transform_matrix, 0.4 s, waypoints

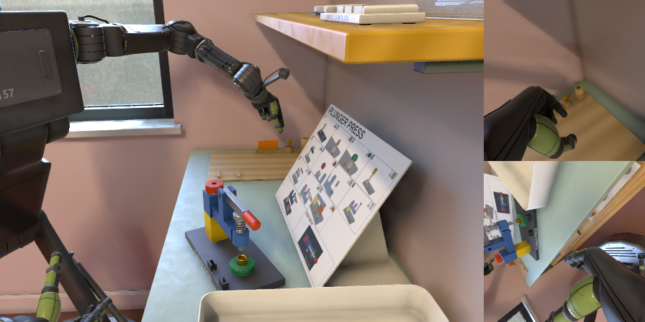R 417 -187 102, -41 90 17, 33 32 -89, 96, tips 15 -12 123, 21 106 124, 4 106 125, -13 107 122, -28 104 102. L 433 605 150, 34 15 -93, 28 -96 -5, 19, tips 15 -23 124, 15 -71 125, 6 -43 74, -10 -40 66, -22 -39 59. Base. Camera 888 -500 504, -44 82 -37, 88 47 -3
right matrix: 0.853 0.329 -0.405 0.417 0.305 0.317 0.898 -0.187 0.424 -0.890 0.170 0.102; gripper: 0.096; thumb: 0.015 -0.012 0.123; index: 0.021 0.106 0.124; middle: 0.004 0.106 0.125; ring: -0.013 0.107 0.122; little: -0.028 0.104 0.102
left matrix: 0.897 0.284 0.337 0.433 0.248 -0.957 0.148 0.605 0.365 -0.050 -0.930 0.150; gripper: 0.019; thumb: 0.015 -0.023 0.124; index: 0.015 -0.071 0.125; middle: 0.006 -0.043 0.074; ring: -0.010 -0.040 0.066; little: -0.022 -0.039 0.059
base: 0.000 0.000 0.000

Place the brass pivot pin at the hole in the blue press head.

right matrix: 0.853 0.329 -0.405 0.417 0.304 0.319 0.898 -0.187 0.424 -0.889 0.172 0.102
left matrix: 0.748 0.501 0.435 0.390 0.438 -0.866 0.244 0.734 0.499 0.008 -0.867 0.089; ring: -0.010 -0.040 0.065; little: -0.021 -0.039 0.059
